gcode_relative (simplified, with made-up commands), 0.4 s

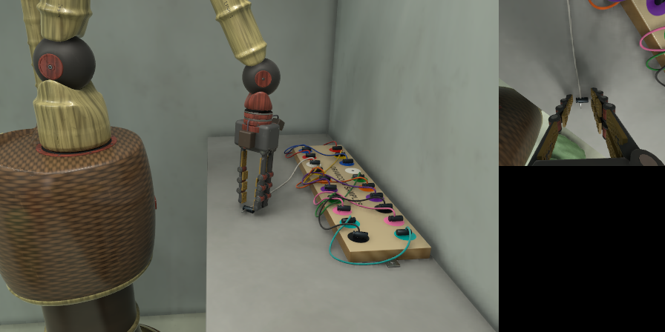R 397 -224 34, -10 -6 -99, 52 -85 -1, 40. Base. Camera 56 -1056 475, 35 86 -37, 93 -37 0

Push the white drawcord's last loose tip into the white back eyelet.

G91 G1 X-0.6 Y0.1 Z-6.2 A0.0 B-0.1 C0.0 S39.5
